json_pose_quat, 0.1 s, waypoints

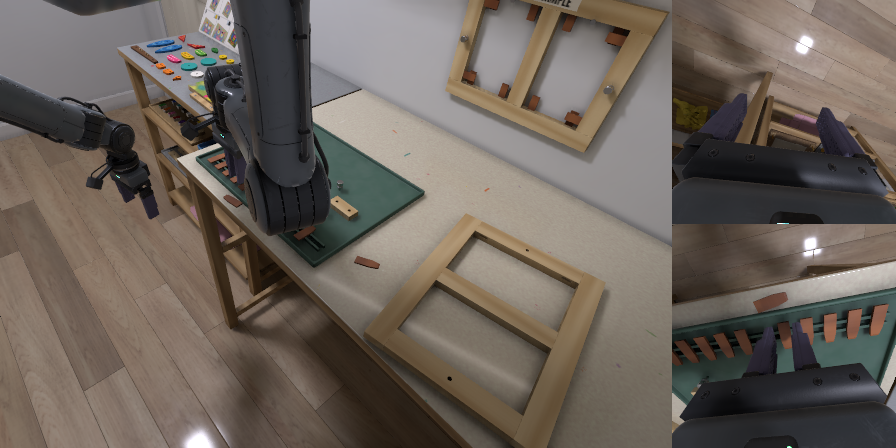R 181 0 857, -1 0 -100, 20 98 0, 24. L 61 270 694, 0 0 -100, 0 100 0, 94. Base. Camera -285 -567 1395, 61 38 -69, 58 -81 6
{"right": {"position": [0.181, 0.000, 0.857], "rotation": [0.003, -0.102, -0.995, -0.001], "gripper": 0.024}, "left": {"position": [0.061, 0.270, 0.694], "rotation": [0.000, 0.000, 1.000, 0.000], "gripper": 0.094}, "base": [0.000, 0.000, 0.000]}

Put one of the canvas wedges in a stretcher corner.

{"right": {"position": [0.181, 0.000, 0.827], "rotation": [0.000, -0.098, -0.995, 0.003]}, "left": {"position": [0.061, 0.269, 0.694]}}
